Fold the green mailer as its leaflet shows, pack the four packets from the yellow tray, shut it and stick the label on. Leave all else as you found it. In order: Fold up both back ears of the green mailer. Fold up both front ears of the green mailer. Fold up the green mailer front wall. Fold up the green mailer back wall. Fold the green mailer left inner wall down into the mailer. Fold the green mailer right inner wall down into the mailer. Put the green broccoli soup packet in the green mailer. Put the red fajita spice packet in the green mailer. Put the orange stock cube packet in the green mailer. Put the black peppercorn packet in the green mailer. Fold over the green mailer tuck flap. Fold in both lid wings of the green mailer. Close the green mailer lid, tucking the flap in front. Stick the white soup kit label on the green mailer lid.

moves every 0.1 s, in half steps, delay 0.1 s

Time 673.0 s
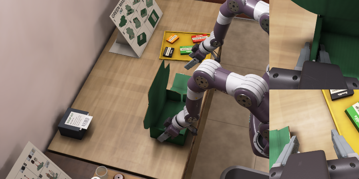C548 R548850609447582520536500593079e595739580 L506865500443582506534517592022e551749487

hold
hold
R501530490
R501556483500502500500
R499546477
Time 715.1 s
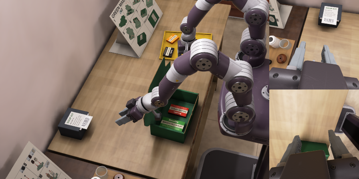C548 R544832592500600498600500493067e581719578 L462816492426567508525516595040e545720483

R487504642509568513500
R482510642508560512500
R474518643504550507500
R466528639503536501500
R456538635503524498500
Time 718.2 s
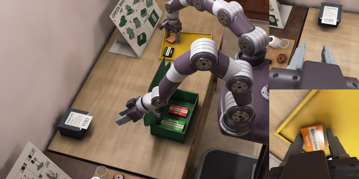C548 R532865674500600500573500432058e566769628 L462816493426567508525516595040e545720483

hold
R501498497500500500497
R501498497
R502498499500500500497
hold
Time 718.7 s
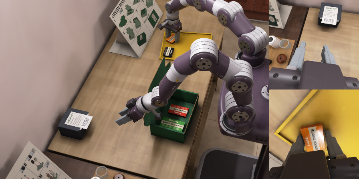C548 R532865673500600500573500432052e566769628 L463816493426567508525516595040e545720483

R502496499500500500497
R501496497
R501498497500500500497
hold
R502498499500500500497
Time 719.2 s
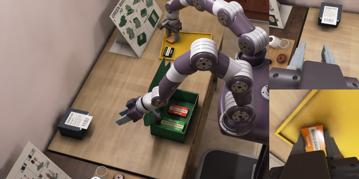C548 R532865674500600500573500432045e566769628 L463816493426567508525516595040e545720483

hold
R502498499500500500497
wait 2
R501472497
R503444493
R507418470501492502500
R514412436500482500500
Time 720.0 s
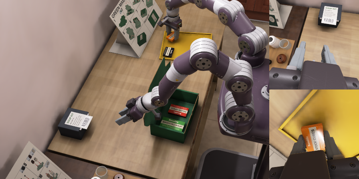C548 R532858673500600500574500432044e567765627 L462816493426567508525516595040e545720483

R520426402500472500500
R525448377499466498500
R529462365499464498500
R528466363499464498500
R530466362497462499500
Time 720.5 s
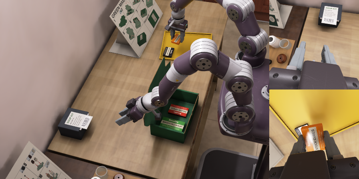C548 R538843645500600502589501455044e571739611 L462816492426567508525516595040e545720483

R530466362497462499500
R530466362497460499500
R525468362499458498500
R521474360498450497500
R517478360496444498500
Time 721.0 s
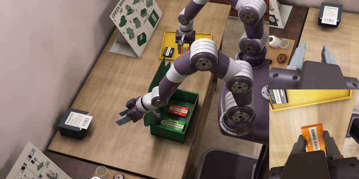C548 R544836609499600502599501489044e578724590 L462816492426567508525516595040e545720483

R513484361496438498500
R509486359497434499500
R500492360497434499500
R488498360497436499500
R471506364496440498500
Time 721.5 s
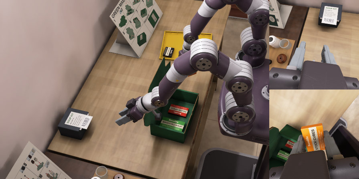C548 R545833573500600502590499544044e583718571 L462816492426567508525516595040e545720483

R455514367496446498500
R444520372496450500500
R439524373496452500500
R437526374496454500500
R439530380496456500500
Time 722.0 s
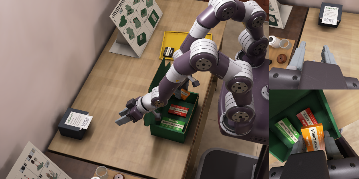C548 R531837540501600502561498580044e572725554 L462816492426567508525516595040e545720483

R448554393497460502500
R461578418498468501500
R478590452498482501500
R492584484
R500560500497498502500
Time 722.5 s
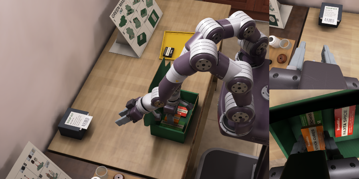C548 R520854519501600502538498593044e559742538 L462816492426567508525516595040e545720483

R502532503
R503518501
R503514501
R503508501
hold
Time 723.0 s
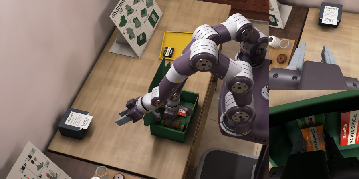C548 R520862519500600500537500593044e556749537 L462816492426567508525516595040e545720483

hold
R501500502500500500514
hold
hold
hold
hold
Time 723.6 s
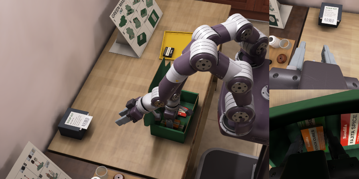C548 R520862519500600500537499593058e555749537 L462816492426567508525516595040e545720483

hold
R503480501
R502448499
R508416512500504500500
R520398535500510500500
R538404566500520500500
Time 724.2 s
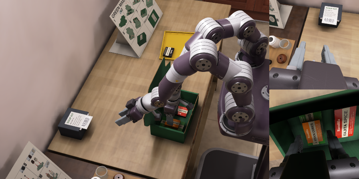C548 R521850521500600500539500592058e559742539 L462816492426567508525516595040e545720483

R555430596500530500500
R565454615502536499500
R569466625502538499500
R567470626502540499500
R563474631502542499500
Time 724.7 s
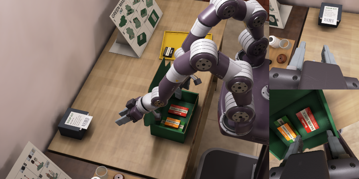C548 R535835547499600499563501577058e573724555 L462816492426567508525516595040e545720483

R548480633503546498500
R531488640503554498500
R510498644503562498500
R492508643503564498500
R476518639502560499500
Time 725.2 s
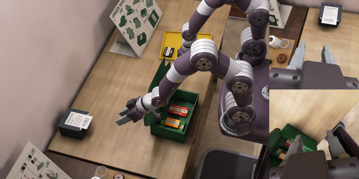C548 R543832582500600499592501540058e582718573 L463816492426567508525516595040e545720483

R465526637503554501500
R455532634504550500500
R448538629504546500500
R444540624503542501500
R445542621503540501500
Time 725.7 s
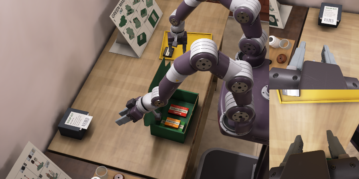C548 R532840617501600499600499494058e571729592 L462816492426567508525516595040e545720483

R452536607503534501500
R463528586504528502500
R476518556504518502500
R490508525
R499500506503502501500
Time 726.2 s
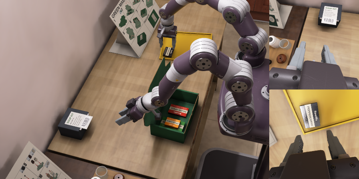C548 R522847639500600499596499470058e562744607 L462816493426567508525516595040e545720483

R500498500
hold
R503508508
R509522525
R514538541
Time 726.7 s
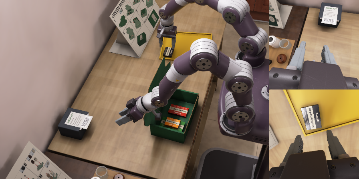C548 R522849640500600500595500470058e562745607 L462816492426567508525516595040e545720483

R518550546501502502500
R514556536
R509554518
R505544504
R502530499
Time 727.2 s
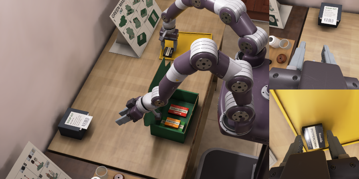C548 R525862649500600500595500469058e561755615 L462816493426567508525516595040e545720483

R502516499500500500500
R502506499
hold
hold
R501498497500500500497
hold
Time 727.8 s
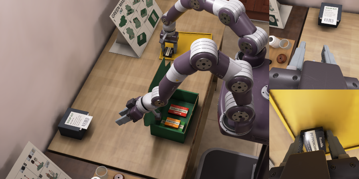C548 R525865649500600500595500469058e560759616 L462816492426567508525516595040e545720483

hold
R502498499500500500497
hold
R502498499501500502497
hold
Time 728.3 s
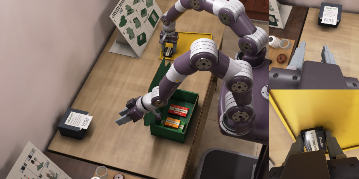C548 R525866649500600500595500469050e560759616 L462816492426567508525516595040e545720483

R502498499500500500497
hold
R502498499500500500497
hold
R502498499500500500497
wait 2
R502472499
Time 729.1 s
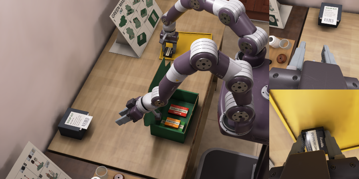C548 R525865649500600500595500469049e560759616 L462816492426567508525516595040e545720483

R502446496500498500500
R511422474500492500500
R524416444500484500500
R538428411500474500500
R547450389499466498500
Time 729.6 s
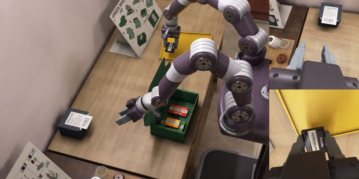C548 R528850641499600501597501477049e564746610 L462816493426567508525516595040e545720483

R554464377499462498500
R553468375499462498500
R553472373498458497500
R552474374497456495500
R548478369495450489500
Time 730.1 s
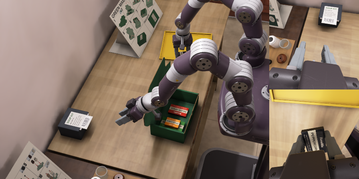C548 R541842610500600501599500512049e573728592 L462816492426567508525516595040e545720483

R543482367495444484500
R537486369494440480500
R533490371493438478500
R531490371493436478500
R522492369493438481500
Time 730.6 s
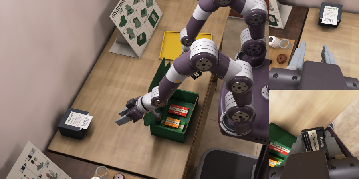C548 R551838576515599502579487559049e576722573 L462816492426567508525516595040e545720483

R494496373492448488500
R463502376493458497500
R432508384491468508500
R413512392491476515500
R402512397490482518500
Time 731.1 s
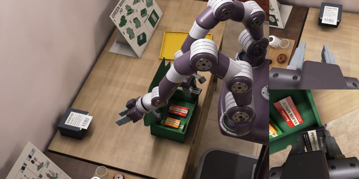C548 R542838545517598505549487586049e571725555 L462816492426567508525516595040e545720483

R402514399491484520500
R408530405491484520500
R422550417492486517500
R452568448494490513500
R483574480
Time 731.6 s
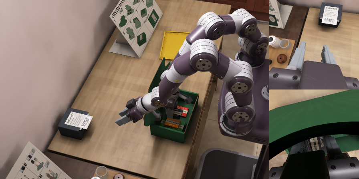C548 R518847521502600502538498592049e561738541 L462816492426567508525516595040e545720483

R499556498
R501532502
R500516500
R502514499
hold
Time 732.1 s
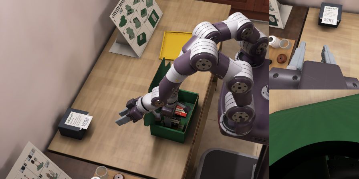C548 R517858520500600501537499593049e556747538 L462816492426567508525516595040e545720483

R501502502
hold
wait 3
R504500502
R503500505
hold
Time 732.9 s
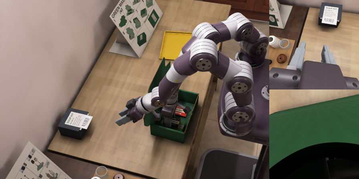C548 R517859520500600500537500593049e556747538 L462816492426567508525516595040e545720483

hold
hold
R503500501500500500513
hold
hold
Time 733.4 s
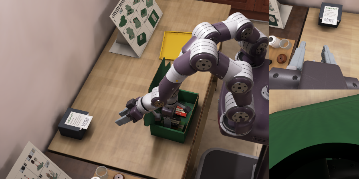C548 R517859520500600500537500593062e556747538 L462816492426567508525516595040e545720483

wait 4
R501496502
R501482502
R501456502
R503426505
R510402515
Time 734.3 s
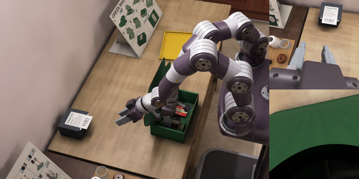C548 R517855520499600500537500593062e557745539 L462816492426567508525516595040e545720483

R523404540
R542432575
R549460590
R544474583
R530484554
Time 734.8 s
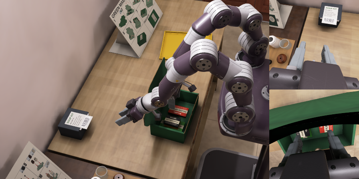C548 R524836534499600500537501593062e568728550 L462816492426567508525516595040e545720483

R516492525
hold
hold
hold
B497502500
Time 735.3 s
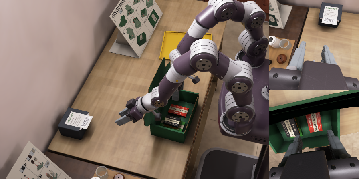C548 R528834541500600500537500593062e571725554 L462816492426567508525516595040e545720483

B488506498
B475512497
B463518495
B453524494
B446527493
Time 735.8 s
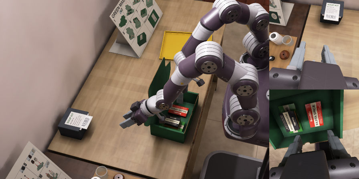C548 R535834535500600500538500593062e579725547 L469817487426567509526516595040e552720476

B444528493
B445528493
B450526494
B457522495
B468516496
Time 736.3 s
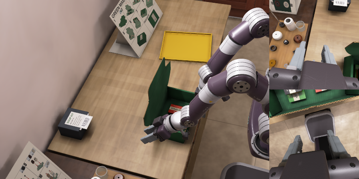C548 R558834513500600501540500592062e601725525 L490816467426567511529516594040e573720455

B480510497
hold
hold
hold
hold
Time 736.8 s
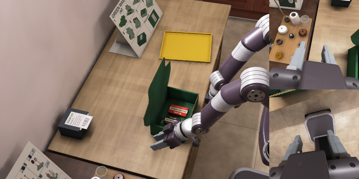C548 R565834506499600501541500591062e608725518 L497816461426567511529516594040e579720448

hold
hold
hold
hold
R487478516494498516460 L507502510501502502460
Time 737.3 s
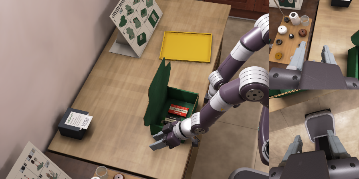C548 R565834506500600501541500591062e608725518 L497816461427567511529516594040e579720448

R478460528491496533460 L515508514504504502500
R486466522490496541460 L522512521504506502500
R497486510492498540471 L525514524505508504500
R501498502491500539500 L525518529506510505500
R502498499491500536500 L528522532508510504500
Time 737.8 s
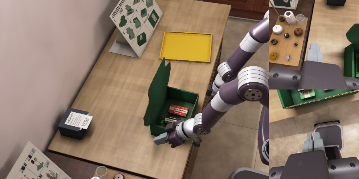C548 R562829510474596494537516592000e618720522 L500819465426565516533514593000e579721449

R502498503493502535500 L529522534508512504500
R500498507494502533500 L530522532508512504500
R488482514500500534500 L528518529507510503500
R472458527510500532500 L523516525505508504500
R463444541519502533500e527490508 L521514522505508504500
